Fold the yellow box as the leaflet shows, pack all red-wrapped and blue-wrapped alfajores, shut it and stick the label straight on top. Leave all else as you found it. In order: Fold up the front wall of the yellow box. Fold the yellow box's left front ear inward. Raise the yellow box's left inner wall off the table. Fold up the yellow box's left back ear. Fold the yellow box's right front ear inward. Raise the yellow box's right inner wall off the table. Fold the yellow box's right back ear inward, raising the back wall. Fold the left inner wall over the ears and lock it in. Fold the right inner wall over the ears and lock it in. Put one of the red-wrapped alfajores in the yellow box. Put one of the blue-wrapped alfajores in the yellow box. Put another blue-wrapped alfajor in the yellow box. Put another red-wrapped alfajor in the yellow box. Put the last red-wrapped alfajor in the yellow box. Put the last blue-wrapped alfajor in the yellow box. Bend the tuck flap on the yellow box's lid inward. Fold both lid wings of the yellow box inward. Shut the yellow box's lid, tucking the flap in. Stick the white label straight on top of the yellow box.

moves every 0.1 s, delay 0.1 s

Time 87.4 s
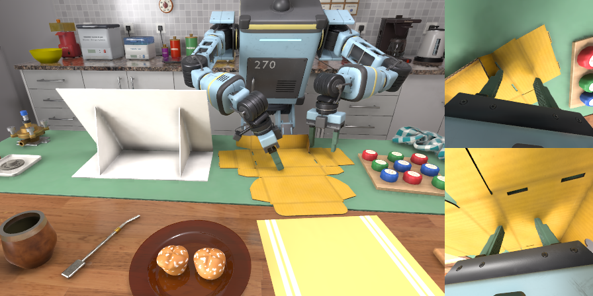C526 R542608447542591503494499600065e473543504 L584602461505600496577493436064e650546498

L501503494
hold
hold
hold
R502518497 L493506499500496500500
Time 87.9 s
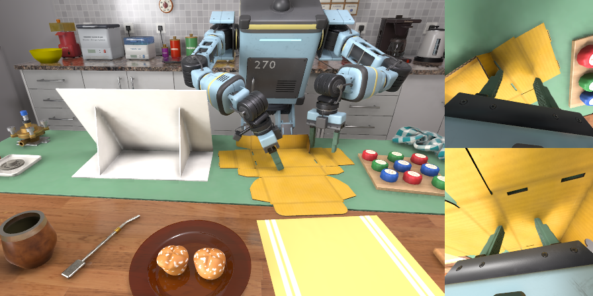C526 R542608447542591503494499600065e473543504 L584602461505600496577493436064e649546498

R501517499 L485509502500493500500
L482510506501491500500e486504497
R501517499499501500500 L483510509501490500500
L485507510500490501500
L489505509500492500500
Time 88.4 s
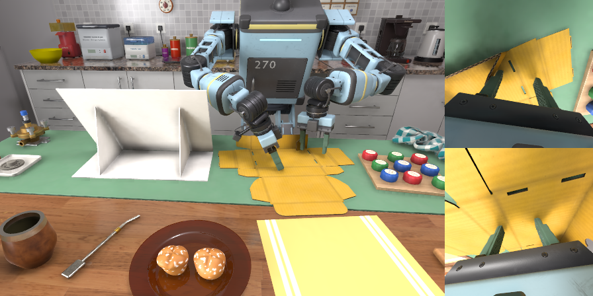C526 R542608447543590503494500600065e472543504 L576605464506600497585494448064e644548497

L494503505500496500500
L499502500500498500500
L504500496500496500500
L509499494501492500500
L518497493501488501500
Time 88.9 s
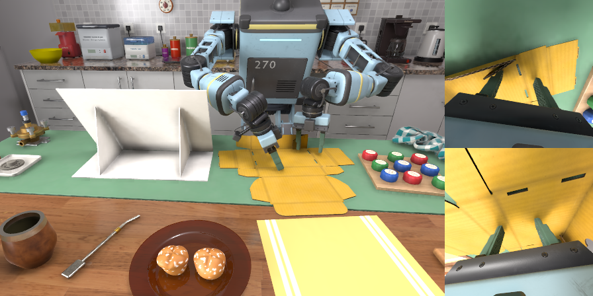C526 R542608447543590503494500600065e472543504 L575605466506600497590493457064e643550497

L526496492500485501500
L535496493500484501500
L541497495500484502500
L536500494501484504500e532497514
L528504493501484507500
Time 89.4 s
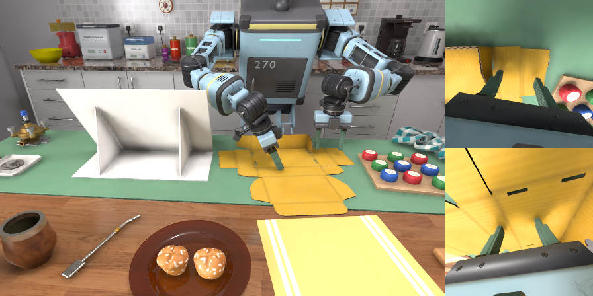C526 R542608447543590503494500600065e472543504 L590603464504600498598495481064e655549502

L521509493501485508500
L517514494501488507500
L509516495500493504500
L502517497
L499511498
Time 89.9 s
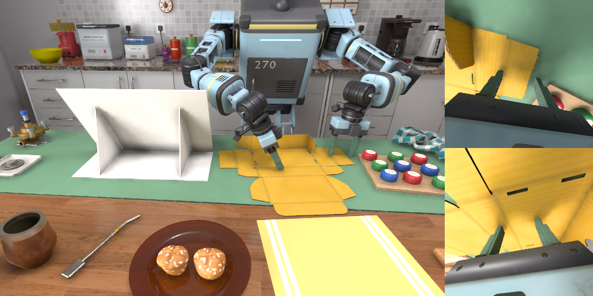C526 R542608447543590503494500600065e472543504 L601608461493600499600507505064e666551508

L499507498
hold
hold
L492506498
L486506497
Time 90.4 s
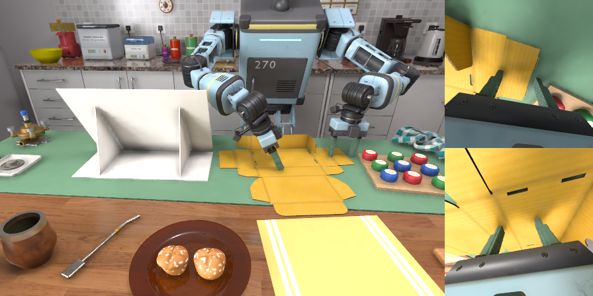C526 R542608447543590503494500600065e472543504 L601609461495600499600506505065e665552508

L482505497500500502497
L484505498
L487504498
L487503498
L487501498500501504500
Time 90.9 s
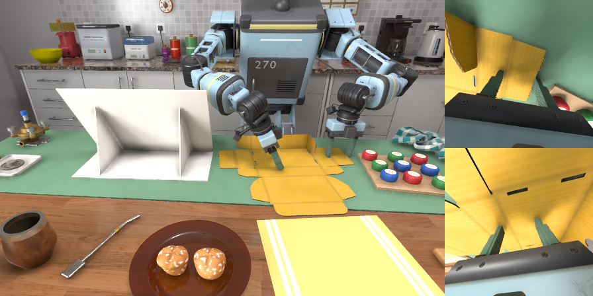C526 R542608447543590503494500600065e472543504 L598609461496600499600504506063e662552507

L487499498
L486494498
L485490498
L482486498
L478484498
L473483498
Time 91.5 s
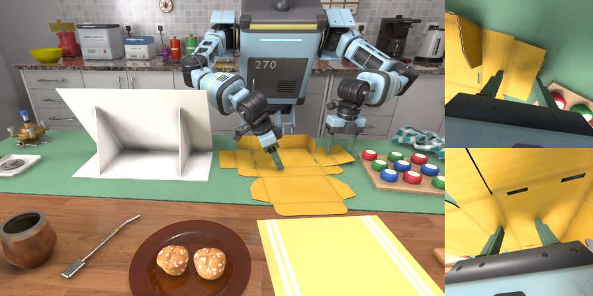C526 R542608447542591503494500600065e472543504 L597604461497600499600503506064e661551506

L474486498e490495492
L488494499e501496499
L509505500
L521519500
L522528500
